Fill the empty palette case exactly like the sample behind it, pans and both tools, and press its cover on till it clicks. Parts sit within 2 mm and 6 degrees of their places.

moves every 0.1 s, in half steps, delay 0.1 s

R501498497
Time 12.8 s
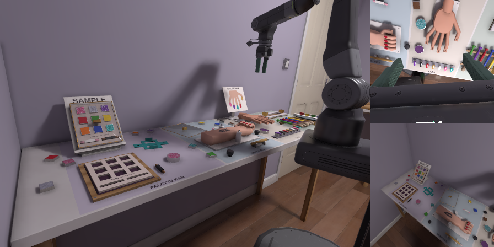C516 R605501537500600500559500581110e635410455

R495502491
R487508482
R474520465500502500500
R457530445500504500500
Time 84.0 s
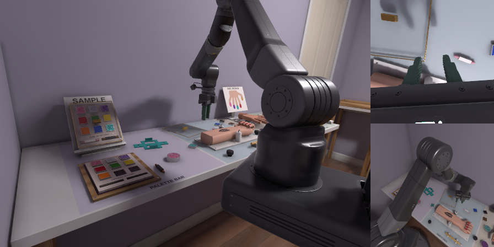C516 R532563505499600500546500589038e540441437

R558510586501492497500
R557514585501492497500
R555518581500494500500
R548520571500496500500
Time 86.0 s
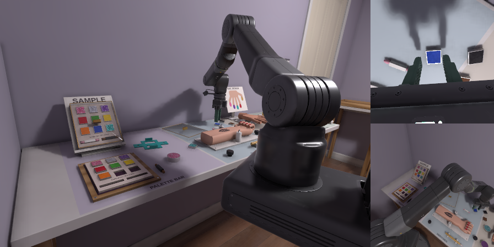C516 R550573533500600500540500592038e548463456

R503524498
R502516499
R502508499
R501504497
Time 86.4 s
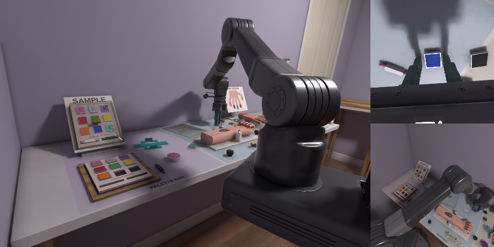C516 R551577533500600500541500591038e548465458

hold
hold
R501498497502500499487
hold
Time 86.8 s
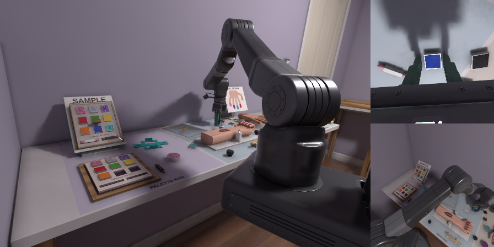C516 R551578533500600500541500591038e548465458

R499496498
hold
hold
hold
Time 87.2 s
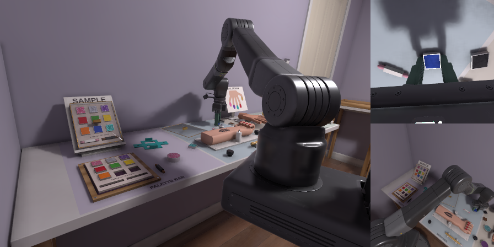C516 R551578533500600500541500591029e548465458

R501496497500500500494
R500482496
R496464490501502502500
R483450468501504502500
R467444443500508500500
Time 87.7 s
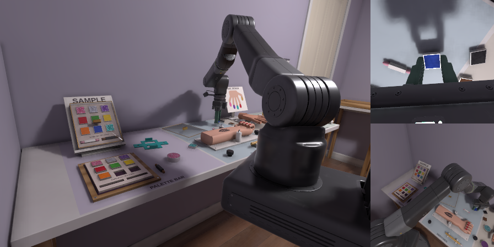C516 R549572531500600500542500591029e548459454

R453448423499510498500
R447460413498508501500
R444470410498508501500
R446474409500510500500
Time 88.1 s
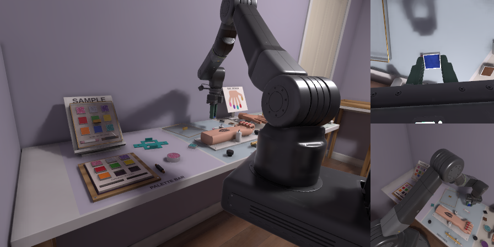C516 R538563513500600500548500588029e543444442

R443476408500510500500
R442480406498508501500
R442484406498508501500
R442486406500510500500
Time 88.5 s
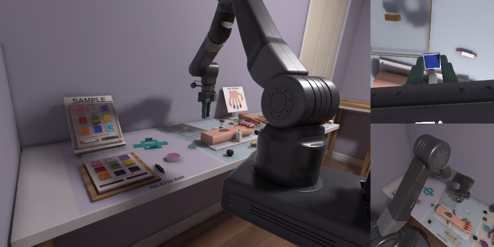C516 R526559493500600500554500584029e537434429

R444486405500510500500
R444488405500508500500
R442490406498508501500
R441492405498510501500
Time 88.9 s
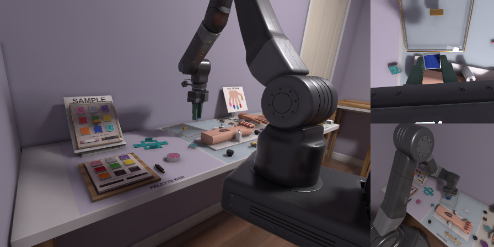C516 R513556473500600501560499580029e531427415

R444494405498510501500
R444494405500508500500
R442496406500508500500
R442496406498508501500
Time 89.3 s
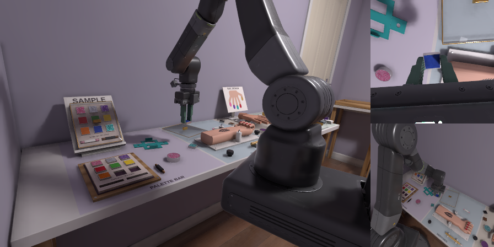C516 R501556452501600501565499576029e526423403

R442498406498510501500
R442500406500510500500
R442502406500508500500
R443504408499508503500
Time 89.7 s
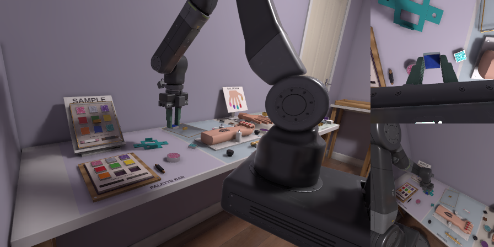C516 R488556432501600501570499571029e521421391

R445506407499510503500
R442506406498510501500
R442510406498508501500
R443512408498508501500
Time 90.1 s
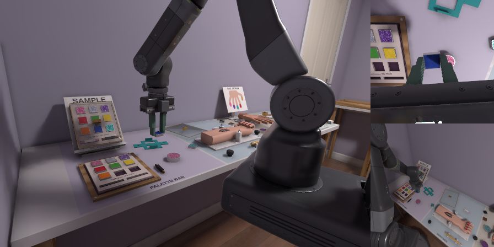C516 R476558411500600501575499566029e515421380

R444516410498510501500
R444520410498510501500
R445526411498506501500
R450532418500504500500
